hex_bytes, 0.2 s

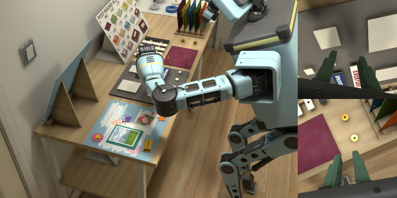R 290 998 1744, -31 93 20, 52 -1 85, 20. L -11 1073 1347, 2 97 24, -73 -15 67, 40. Base. Camera 1144, -1 66 75, 100 1 0

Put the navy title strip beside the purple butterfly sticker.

800800800800800800D075E782A87F81C77A639A36800800800
